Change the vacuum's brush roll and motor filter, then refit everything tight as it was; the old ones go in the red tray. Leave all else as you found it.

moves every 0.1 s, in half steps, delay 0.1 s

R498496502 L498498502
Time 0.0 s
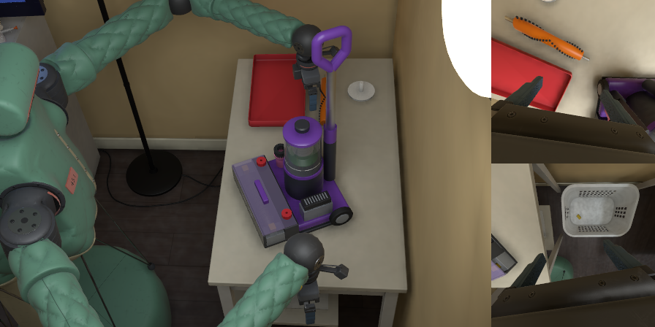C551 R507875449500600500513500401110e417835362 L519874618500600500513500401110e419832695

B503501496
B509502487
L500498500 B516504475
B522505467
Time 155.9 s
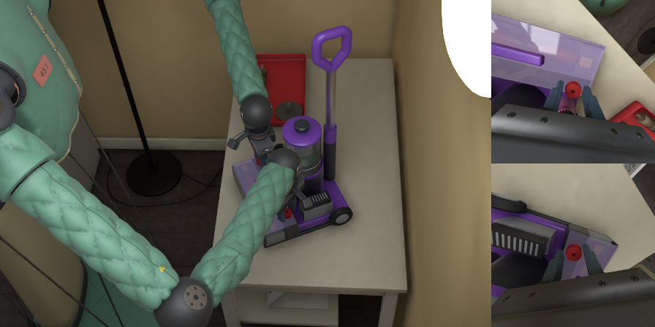C551 R498890522500600500454500411037e445800412 L481890569499600499447500584036e440789679

R498496500500392500500e533460510 L498498498502392500500
R498498498500390500500 L498498498500390500500
R498496498500390500500 L498498498500390500500e475538495
R498498498500390500500 L498498498500392500500
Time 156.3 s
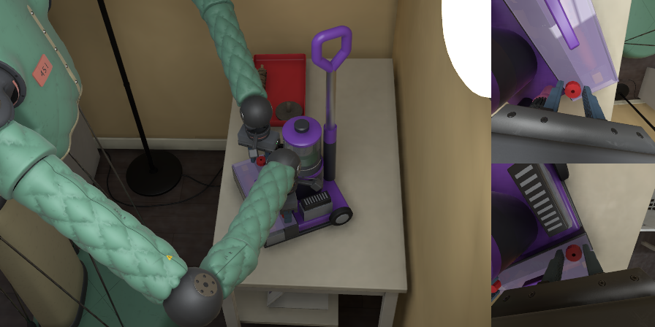C551 R498890522500600500523500403037e450793412 L481890569499600500404500528036e434796680

R498496498500392500500e530462515 L500496498500394498500
R498498498500392500500 L498498500502390500500
R498496500500392500500e528464517 L498498498500392500500
R498498498500392500500 L498498498500392500500
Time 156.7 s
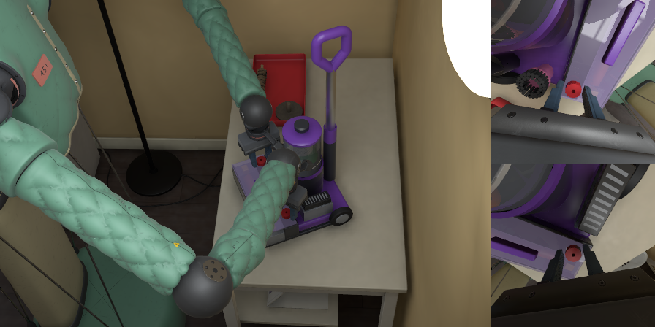C551 R498890522500600500592500461037e457782414 L481890569500600500421500439036e425807679

R500496500500392500500 L498496500500392500500
R498498500500392500500e526466519 L498498498502392500500e474542483
R498496498500392500500 L498498498502392500500
R498496498500394500500 L500498498500394500500
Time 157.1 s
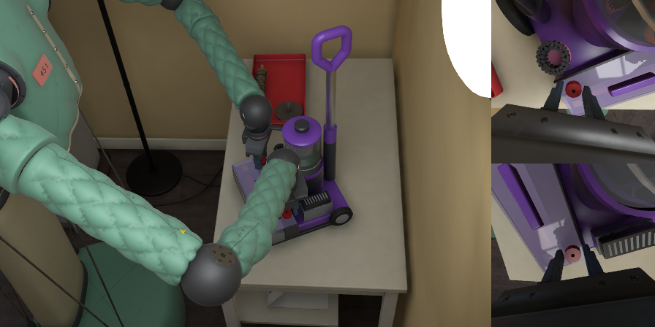C551 R498890522500600500595500532037e460776416 L481890569499600500481500402036e420814677

R498498498500390500500e523468522 L498498498500390500500
R498498500500390500500 L498498500502390498500
R500496500500392500500 L498498498500392498500e464546470
R498496500500390500500 L498498498500392500500
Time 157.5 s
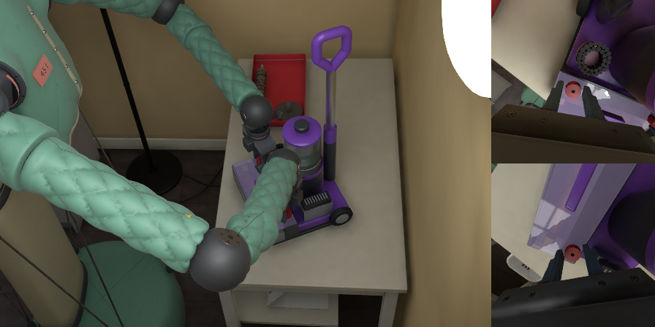C551 R498890522500600500531500595037e466767420 L481890569500600500567500426036e408827672

R498496498500392500500e521468526 L500496500500392500500
R498498498500394500500 L498498498500392500500
R498496500500396500500 L498498498502396500500e460550452
R496498498500428500500 L498498498502430500500
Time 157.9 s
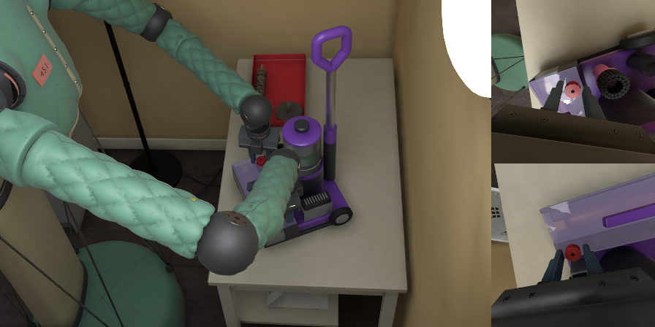C551 R498890522500600500453500588037e470759424 L481890569499600499600501498036e398838664

R498496498500470500500 L498498498502470498500
R498498498
R500498500500500500464 L498498500500500500464
hold
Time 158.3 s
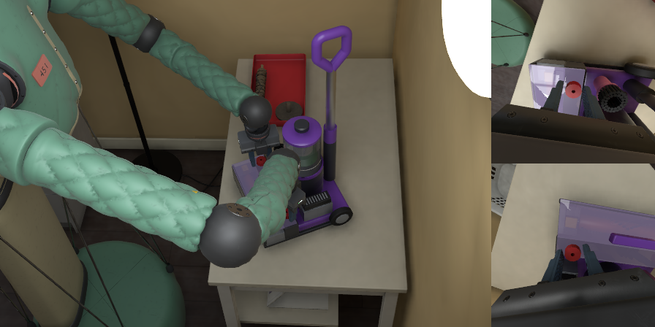C551 R498890522500600500434500575037e470758424 L481890569500600500598500521036e396840662

hold
hold
R496496498500504500500 L498496498500504500500
R496496498500538500500 L498496498500538500500
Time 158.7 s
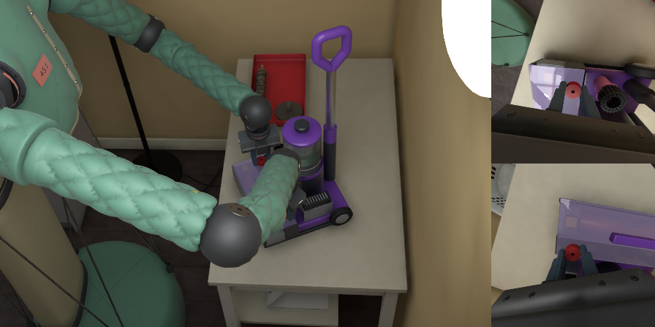C551 R498890522500600500434500575027e470759424 L481890569500600500598500520026e396840662

R496496498500580500500e489528491 L498496498500582498500e548460529
R496496498500602500500 L498496498500602498500
R496496500500608500500e485538490 L498496498500606500500
R496496500500612500500 L498496498500610500500
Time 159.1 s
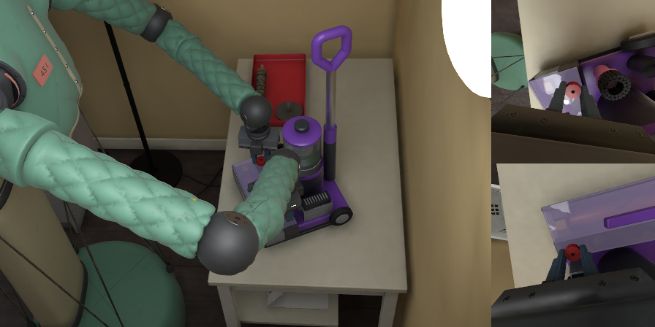C551 R498890522500600500477500597027e468763422 L481890569500600500596500471026e403833668

R496496500500610500500e483540492 L498496498500610498500e555448524
R496496500500608500500 L498496498500608498500
R496496502500612500500e483540494 L498496498500610500500
R496496502500610500500 L498496498500608500500
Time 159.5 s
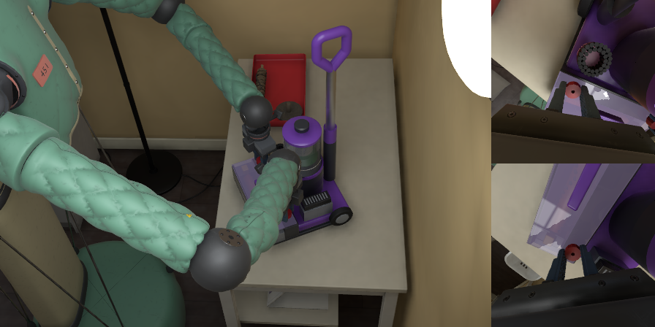C551 R498890521500600500564500576027e463772417 L481890569500600500533500406026e416819675

R496496502500610500500 L496496498500610500500
R496498502500608500500e482540498 L496496498500608500500e543456507
R498498502502610500500 L496496498500608500500
R498496504502610500500e480542500 L496496500500606500500
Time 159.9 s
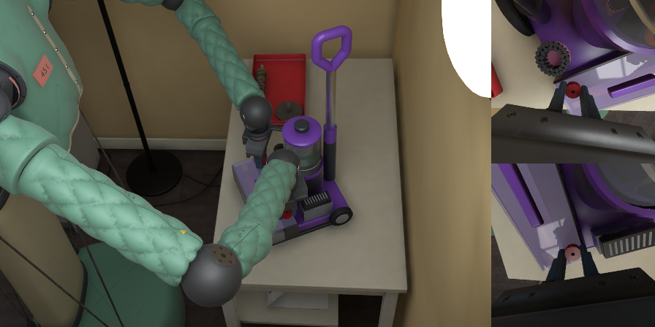C551 R498890521500600500600500504027e458780414 L481890569500600500453500412026e424809678

R498496504502610500500 L498496500500608500500
R500496504502612500500e480542502 L498496500500610500500
R500498504502610500500 L498496500500608500500e540458497
R500498502502610500500 L498496500500608500500
